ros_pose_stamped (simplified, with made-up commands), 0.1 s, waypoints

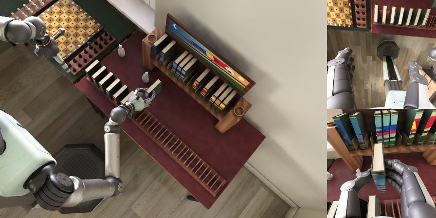R 675 -151 249, 91 -3 -40, -3 -100 2, 20, tips 0 -24 144, 23 14 147, 0 14 146, -23 14 146. L 435 190 507, 0 0 -100, 0 -100 0, 126, tips 0 76 145, 23 -74 147, 0 -74 147, -23 -74 147. Base. Camera 302 -487 1552, 26 16 -95, 67 -74 6
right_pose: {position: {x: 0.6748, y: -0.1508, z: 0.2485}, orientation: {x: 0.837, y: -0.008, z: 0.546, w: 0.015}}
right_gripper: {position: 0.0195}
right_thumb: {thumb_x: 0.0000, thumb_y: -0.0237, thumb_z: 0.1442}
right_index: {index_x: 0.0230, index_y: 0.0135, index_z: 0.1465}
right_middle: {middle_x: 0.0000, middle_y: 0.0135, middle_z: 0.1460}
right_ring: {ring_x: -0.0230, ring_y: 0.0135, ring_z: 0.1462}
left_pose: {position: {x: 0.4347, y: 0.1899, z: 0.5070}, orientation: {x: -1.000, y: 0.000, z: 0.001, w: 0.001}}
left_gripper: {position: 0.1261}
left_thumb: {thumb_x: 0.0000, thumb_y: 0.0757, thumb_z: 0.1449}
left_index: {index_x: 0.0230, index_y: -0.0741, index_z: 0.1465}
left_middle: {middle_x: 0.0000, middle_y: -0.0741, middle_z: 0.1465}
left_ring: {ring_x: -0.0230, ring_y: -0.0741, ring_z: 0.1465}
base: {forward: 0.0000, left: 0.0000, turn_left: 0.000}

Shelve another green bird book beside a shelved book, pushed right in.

right_pose: {position: {x: 0.7231, y: -0.1048, z: 0.2939}, orientation: {x: 0.842, y: -0.002, z: 0.540, w: 0.001}}
right_gripper: {position: 0.0052}
right_thumb: {thumb_x: 0.0000, thumb_y: 0.0007, thumb_z: 0.1338}
right_index: {index_x: 0.0230, index_y: 0.0008, index_z: 0.1409}
right_middle: {middle_x: 0.0000, middle_y: 0.0010, middle_z: 0.1411}
right_ring: {ring_x: -0.0230, ring_y: 0.0007, ring_z: 0.1413}
left_pose: {position: {x: 0.4341, y: 0.1901, z: 0.5075}, orientation: {x: -1.000, y: 0.000, z: 0.001, w: 0.001}}
base: {forward: 0.0001, left: -0.0004, turn_left: 0.000}
